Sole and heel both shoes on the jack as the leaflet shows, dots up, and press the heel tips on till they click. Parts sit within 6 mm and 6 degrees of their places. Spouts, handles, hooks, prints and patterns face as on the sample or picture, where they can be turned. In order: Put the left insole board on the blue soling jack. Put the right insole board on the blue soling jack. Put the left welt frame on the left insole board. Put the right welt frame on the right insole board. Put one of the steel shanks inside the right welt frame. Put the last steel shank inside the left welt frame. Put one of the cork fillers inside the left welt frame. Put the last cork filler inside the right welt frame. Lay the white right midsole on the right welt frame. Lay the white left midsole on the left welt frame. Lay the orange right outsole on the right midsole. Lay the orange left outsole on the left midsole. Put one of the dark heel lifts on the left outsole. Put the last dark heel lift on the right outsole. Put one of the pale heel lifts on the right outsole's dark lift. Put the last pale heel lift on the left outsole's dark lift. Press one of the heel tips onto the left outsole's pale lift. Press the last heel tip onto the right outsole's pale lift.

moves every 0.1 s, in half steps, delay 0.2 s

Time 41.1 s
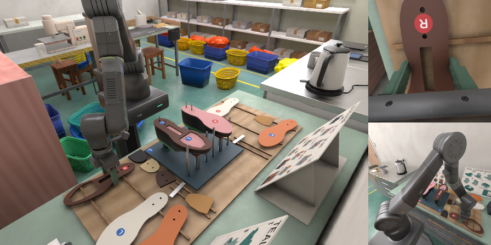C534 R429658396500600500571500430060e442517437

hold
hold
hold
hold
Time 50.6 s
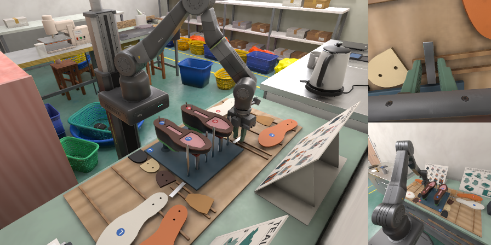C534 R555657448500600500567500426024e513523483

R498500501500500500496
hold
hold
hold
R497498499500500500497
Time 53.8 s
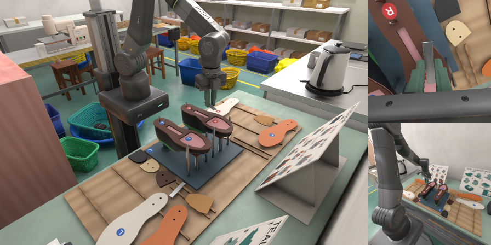C534 R520617449501600500585499553014e473492494

R475520501500472500500
R487508501
R494502502501496502500
hold
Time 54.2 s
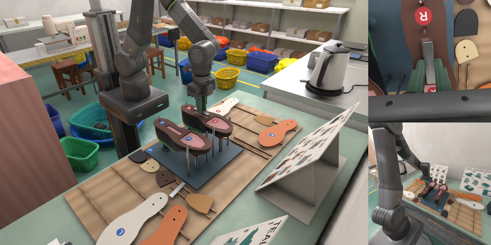C534 R514622449501600500571499571014e473492493

hold
R500506500
R499512498
R499512498
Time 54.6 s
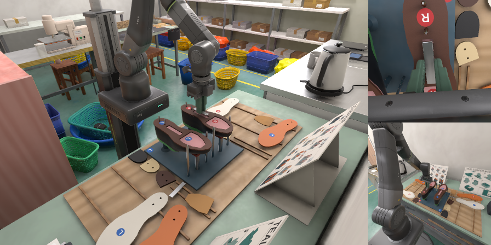C534 R514622449500600500570500571014e474492493

R500508500
hold
hold
hold
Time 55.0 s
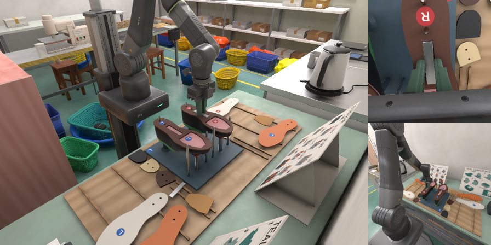C534 R514624449500600500570500571014e475493492

R498500501500500500509
hold
hold
hold
hold
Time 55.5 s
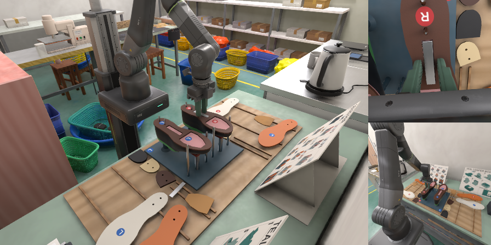C534 R514624449500600500570500571023e475493492

hold
R504496494
R510494487
R517496483
R519498482
R514502486
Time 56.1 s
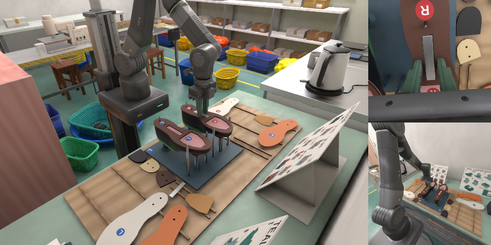C534 R516624446500600500570500571023e476494490

R505504492
R501502497
hold
hold
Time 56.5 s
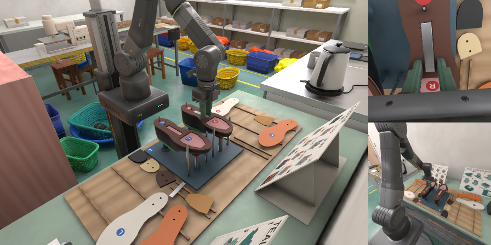C534 R518624444500600500570500571023e478495489

hold
R498500501499500498497
R498500501499500498496
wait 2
R498500501500500500497
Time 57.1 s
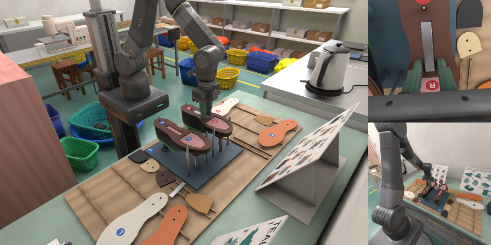C534 R518624444501600500570500571022e478495489

hold
R498500501500500500497
hold
hold
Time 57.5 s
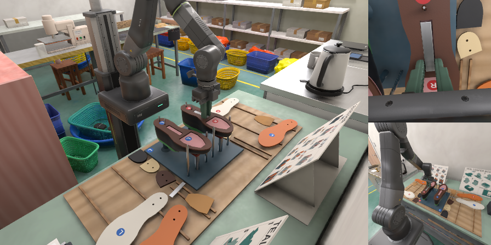C534 R518624444501600500570500571014e478495489

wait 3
R497498503
hold
R497496503
hold
R498498501
